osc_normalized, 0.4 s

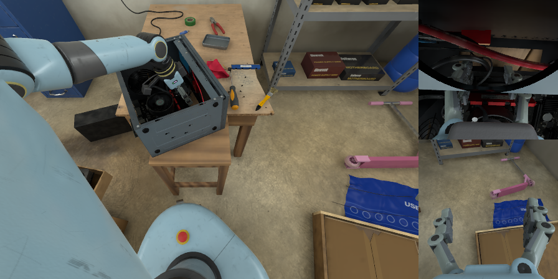R 526 -267 613, 83 21 -52, 36 -91 21, 104. L 409 447 484, 31 -11 -94, -32 -95 0, 50. Camera 127 47 979, 36 36 -86, 70 -71 0

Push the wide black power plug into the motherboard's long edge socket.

[0.000, 0.001, 0.000, 0.000, 0.000, 0.000, -1.00, -0.022, 0.009, 0.001, 0.000, 0.000, 0.000, 0.14]
